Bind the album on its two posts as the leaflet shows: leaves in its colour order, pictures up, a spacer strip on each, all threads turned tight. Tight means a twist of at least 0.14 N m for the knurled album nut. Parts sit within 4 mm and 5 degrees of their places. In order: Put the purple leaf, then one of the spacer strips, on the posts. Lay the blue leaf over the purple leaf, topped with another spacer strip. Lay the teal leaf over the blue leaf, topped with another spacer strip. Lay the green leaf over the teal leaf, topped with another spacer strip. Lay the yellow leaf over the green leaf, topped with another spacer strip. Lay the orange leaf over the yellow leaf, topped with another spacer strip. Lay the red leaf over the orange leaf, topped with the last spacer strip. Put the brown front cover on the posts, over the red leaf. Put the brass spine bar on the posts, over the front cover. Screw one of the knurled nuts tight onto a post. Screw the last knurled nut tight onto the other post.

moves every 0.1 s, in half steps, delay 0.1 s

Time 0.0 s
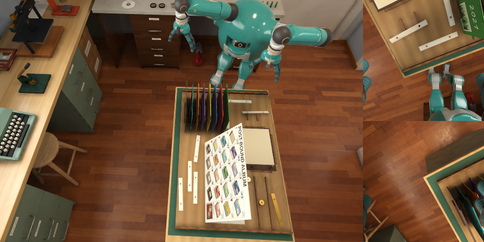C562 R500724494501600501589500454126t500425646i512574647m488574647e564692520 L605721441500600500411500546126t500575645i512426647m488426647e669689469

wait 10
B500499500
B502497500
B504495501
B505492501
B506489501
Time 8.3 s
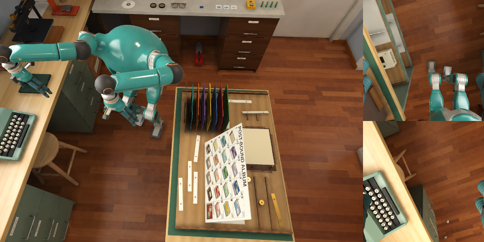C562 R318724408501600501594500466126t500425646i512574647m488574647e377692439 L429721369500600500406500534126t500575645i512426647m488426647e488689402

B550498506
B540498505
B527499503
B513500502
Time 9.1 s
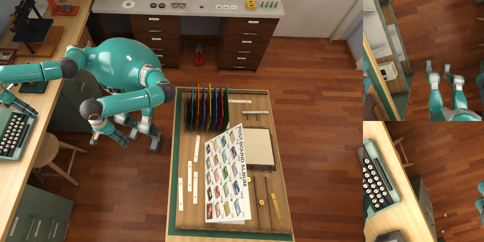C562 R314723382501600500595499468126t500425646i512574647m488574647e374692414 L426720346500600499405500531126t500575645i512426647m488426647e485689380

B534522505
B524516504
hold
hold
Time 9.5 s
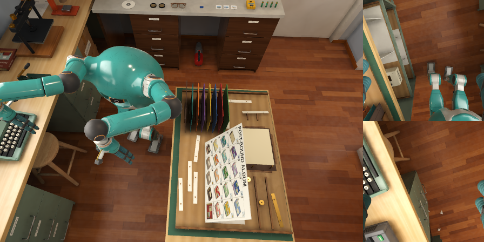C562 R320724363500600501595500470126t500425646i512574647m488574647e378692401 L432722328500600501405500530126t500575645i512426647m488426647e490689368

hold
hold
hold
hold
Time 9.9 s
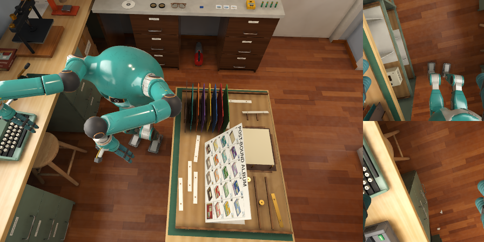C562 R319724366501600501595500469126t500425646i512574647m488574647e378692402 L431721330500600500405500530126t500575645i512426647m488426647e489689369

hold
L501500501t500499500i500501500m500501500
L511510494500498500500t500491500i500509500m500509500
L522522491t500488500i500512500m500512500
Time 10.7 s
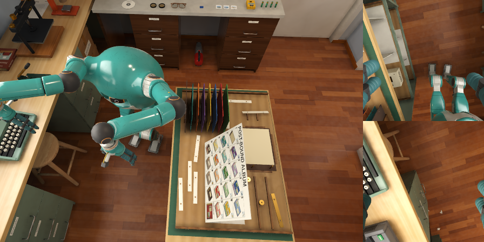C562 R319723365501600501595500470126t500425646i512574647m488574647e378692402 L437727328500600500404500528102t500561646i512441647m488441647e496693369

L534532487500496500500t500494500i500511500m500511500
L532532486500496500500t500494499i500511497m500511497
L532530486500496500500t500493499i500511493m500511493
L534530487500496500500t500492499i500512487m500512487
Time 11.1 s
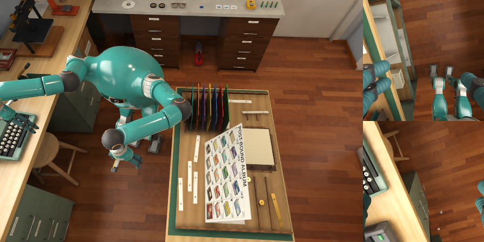C562 R319723365501600501595500470126t500425646i512574647m488574647e378692402 L445734325500600500403500524081t500553646i512456646m488456646e501697369

L534532487500494500500t500491497i500512486m500512486
L533532485t500491494i500511490m500511490
L533532485500496500500t500491491i500511495m500511495
L534532487500496500500t500488488i500510499m500510499e522510509
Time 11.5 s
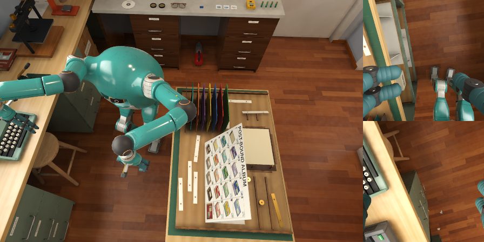C562 R319723365501600501595500470126t500425646i512574647m488574647e378692402 L452740322500600500402500521055t500542641i512470631m488470631e506701370

L534532487500494500500t500489490i500510500m500510500
L534530487t500491493i500505500m500505500
L532532486500496500500t500494497i500504500m500504500
L532532486500494500500t500495499
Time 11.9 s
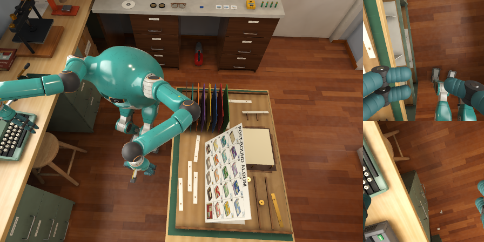C562 R319724365501600501595500470126t500425646i512574647m488574647e378692402 L459747319500600500402500518032t500529630i512480631m488480631e510704372

L534532487t500495500i500502500m500502500
L534530487500496500500t500493500
L534530487500496500500t500494500
L532532486499496499500t500499500
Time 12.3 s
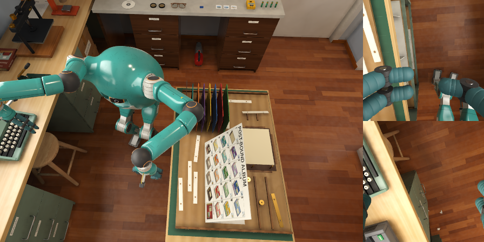C562 R319724365501600501595500470126t500425646i512574647m488574647e378692402 L466754316500600501401500514024t500523629i512482631m488482631e514707373

L532532486499496499500t500498499i500503499m500503499
L534532487500494500500t500498500i500501500m500501500
L534532487499494501500t500497499i500502499m500502499
L532530486499496501500t500499500i500499500m500499500
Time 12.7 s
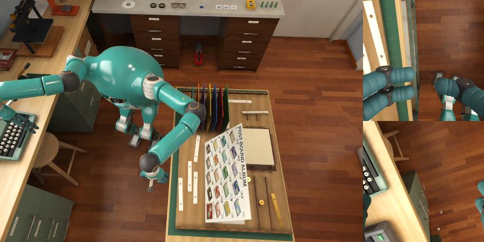C562 R319724365501600501595500470126t500425646i512574647m488574647e378692402 L473761314500600500401500511020t500520629i512483630m488483630e517710374

L532530486500496500500
L532532486500496500500t500500501
L534532487500496500500
L535532486500494500500
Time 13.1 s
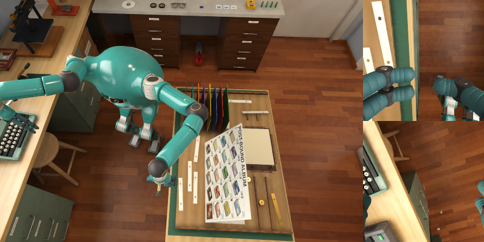C562 R319724365501600501595500470126t500425646i512574647m488574647e378692402 L480768311500600500400500508020t500519629i512483630m488483630e519713375

L535532486
L532532486499496499500
L532530486499494499500
L532530486e501502501
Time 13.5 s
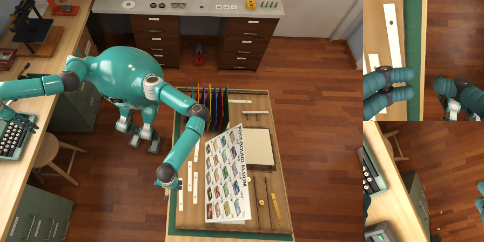C562 R319724365501600501595500470126t500425646i512574647m488574647e378692402 L488775308500600500400500504020t500519630i512483630m488483630e520715375

L534532487500496500500
L532532486499496501500
L534532487500494500500
L534530487
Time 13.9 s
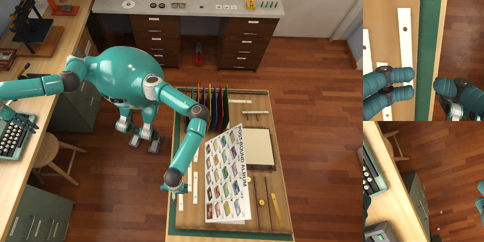C562 R319724365501600501595500470126t500425646i512574647m488574647e378692402 L495782305500600500400500501020t500519630i512483630m488483630e520716375

L528534488500496500500
L522538491
L514542494
L507540498499498499500
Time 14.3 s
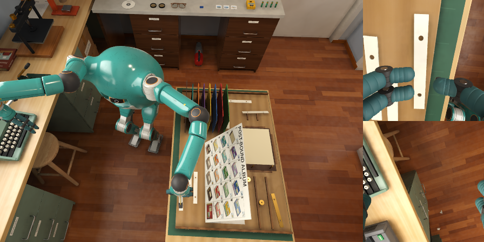C562 R319723365501600501595500470126t500425646i512574647m488574647e378692402 L500789303500600500400500498020t500519630i512483630m488483630e520718373

L501524499
L500508500
hold
hold
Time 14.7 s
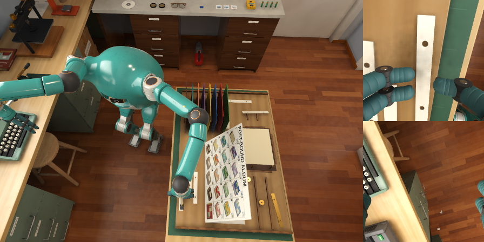C562 R319723365501600501595500470126t500425646i512574647m488574647e378692402 L501794302500600500400500498020t500519630i512483630m488483630e520719373

L501508493
L502518489
L501522490500498503500
L498518496
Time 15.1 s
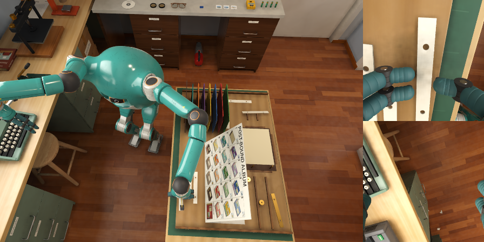C562 R319724365501600501595500470126t500425646i512574647m488574647e378692402 L501796301500600500400500498020t500519630i512483630m488483630e518720371

L500516500500500500500
L500516500
L500512500
hold
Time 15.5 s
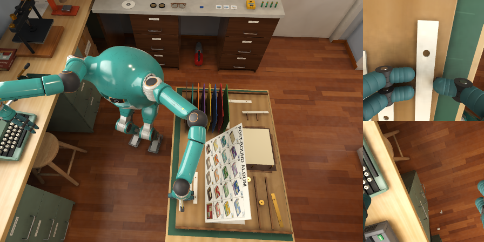C562 R319723365501600501595500470126t500425646i512574647m488574647e378692402 L501799301500600500400500497019t500519629i512483630m488483630e518721371

Li500499501m500499501
Lt500496501i500503501m500503501
Lt500495501i500504501m500504501
Lt500495500i500505500
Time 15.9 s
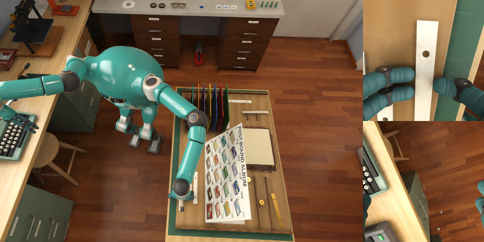C562 R319723365501600501595500470126t500425646i512574647m488574647e378692402 L501799301500600500400500497017t500517630i512483630m488483630e518721371

Lt500499500i500502500m500505500
Lt500500499m500501499
Lt500498498i500503499m500502499
Li500502499
Lt500497498
L500504500
L500498500
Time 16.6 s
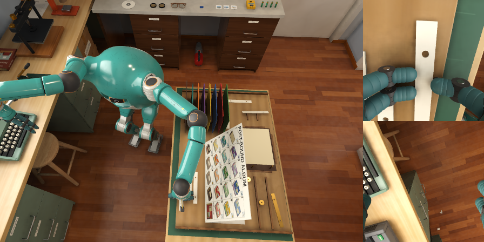C562 R319723365501600501595500470126t500425646i512574647m488574647e378692402 L501799301500600500400500497014t500516629i512485630m488485630e518721371

L500490500
L500482500
L499476501
L499468501
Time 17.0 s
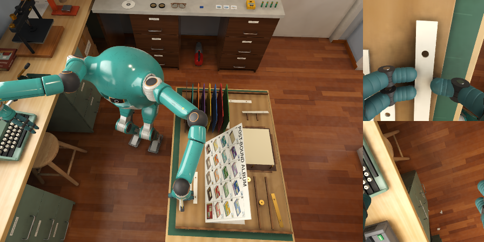C562 R319723365501600501595500470126t500425646i512574647m488574647e378692402 L501796301500600500400500497014t500516629i512485630m488485631e519720371

L500466500e499486504
L501478499
hold
L500500500
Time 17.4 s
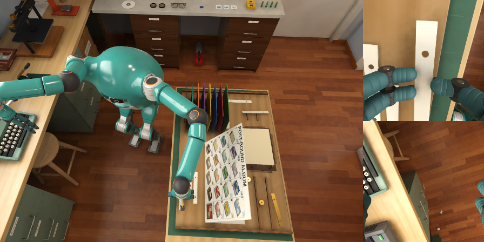C562 R319723365501600501595500470126t500425646i512574647m488574647e378692402 L501791301500600500400500497014t500516629i512485631m488485631e518718372

hold
L500498500
L499490501t500497500i500503499m500503499
L499480501
L493468504
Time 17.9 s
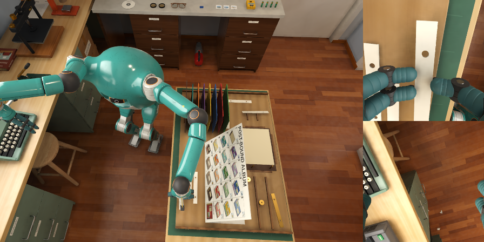C562 R319723365501600501595500470126t500425646i512574647m488574647e378692402 L501789301500600500400500497014t500516630i512485631m488485631e519718372

L486460509
L475456518
L468456525
L457452534
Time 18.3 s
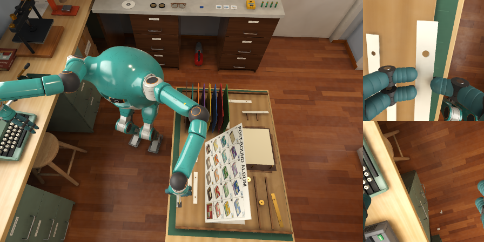C562 R319724365501600501595500470126t500425646i512574647m488574647e378692402 L496780304500600500400500497014t500516630i512485630m488485631e520716375

L450448539
L444442543
L438438546
L437436548
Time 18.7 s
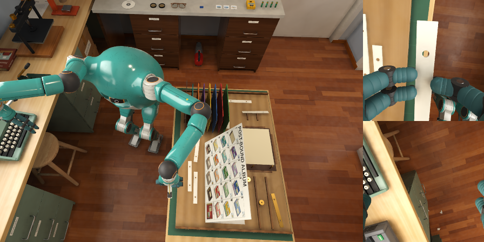C562 R319723365501600501595500470126t500425646i512574647m488574647e378692402 L484768313500600499400500497014t500516630i512485630m488485631e522713378

L437436548e492474503
L434436548
L435434549
L437438548503500500500
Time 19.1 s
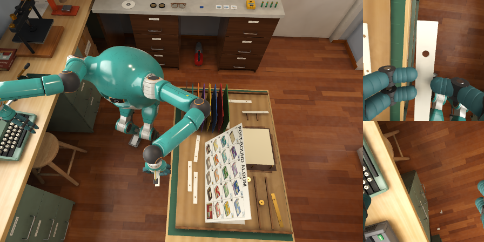C562 R319724365501600501595500469126t500425646i512574647m488574647e378692402 L470754324500600499400500497014t500516630i512485630m488485631e520708378

L441440543
L446446540
L453452536
L463462528
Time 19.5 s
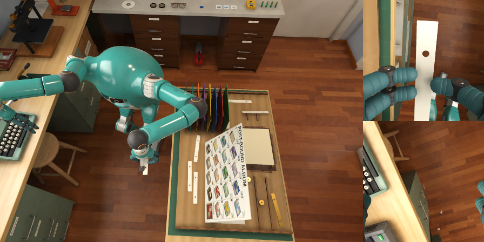C562 R319724365501600501595500470126t500425646i512574647m488574647e378692402 L459742333500600500400500497014t500516630i512485630m488485631e516703377

L471470522
L475476518
L479480513
L489490509t500496497
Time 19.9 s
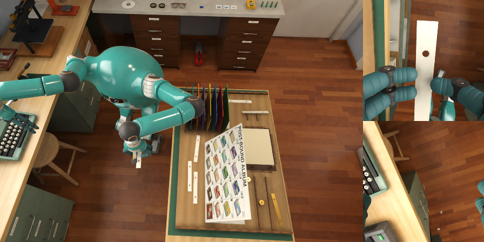C562 R319724365501600501595500470126t500425646i512574647m488574647e378692402 L453736337500600500400500497014t500516630i512485630m488485631e512701376

L497496503
hold
hold
B499500500
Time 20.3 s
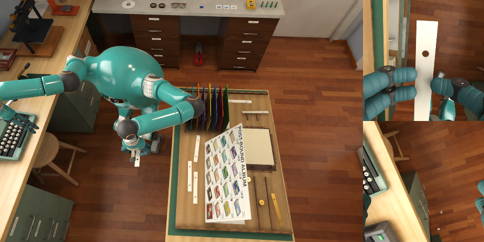C562 R319723365501600501595500470126t500425646i512574647m488574647e378692402 L453736337500600500400500497014t500516630i512485631m488485631e512700376

B493498498
B482494496
B469489493
L500496508499500499500 B458486490
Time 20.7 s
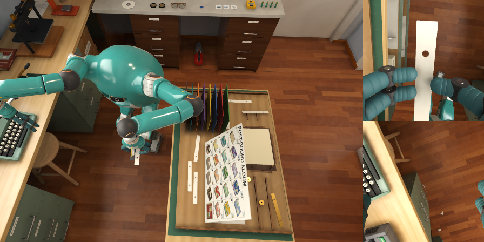C562 R318724373501600501595500468126t500425646i512574647m488574647e377692409 L451736343500600501400500498014t500516630i512485631m488485631e511700382

L499496507 B449483487
B443482486
B440481485
B440481486
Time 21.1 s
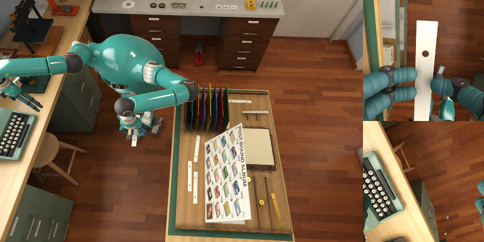C562 R314724403501600501594500465126t500425646i512574647m488574647e375692436 L446736367500600500400500502014t500516630i512485631m488485631e507700403

B444481486
B450483488
B458486490
B469490492
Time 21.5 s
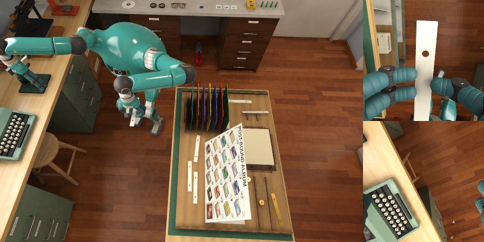C562 R312723430501600500592499461126t500425646i512574647m488574647e373692461 L442736390500600500400500506014t500516630i512485631m488485631e505700423

B482494495
B493499498
B495504499
B489509497
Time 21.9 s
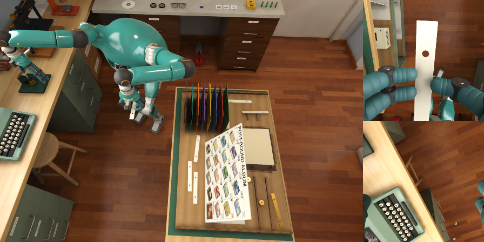C562 R312724436501600501592499460126t500425646i512574647m488574647e374692467 L442736395500600500400500507014t500516630i512485631m488485631e505700427

B479515494
B470520492
B464525490
B459529489
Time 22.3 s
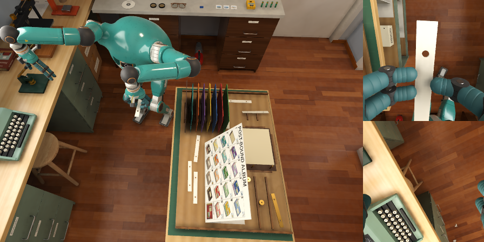C562 R322724446501600501591500458126t500425646i512574647m488574647e385692475 L451736402500600500400500509014t500516630i512485631m488485631e515700433

B455533487
B451535486
B449536486
B448537486
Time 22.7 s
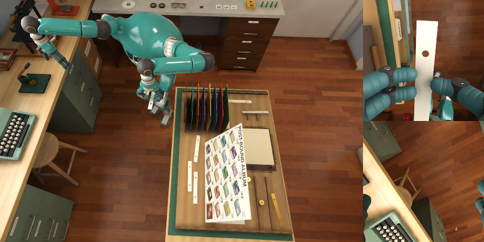C562 R341723463501600501589500455126t500425646i512574647m488574647e404692489 L468736413500600500401500513014t500516630i512485631m488485631e533700442

B449537486
B451536486
B454533487
B458530488
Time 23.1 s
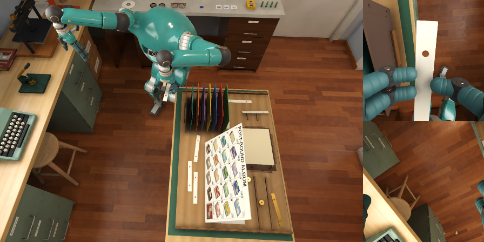C562 R361723479501600501587500451126t500425646i512574647m488574647e426692503 L486736424500600500401500517014t500516630i512485631m488485631e552700450

B463527489
B469522491
B476517493
B484511496
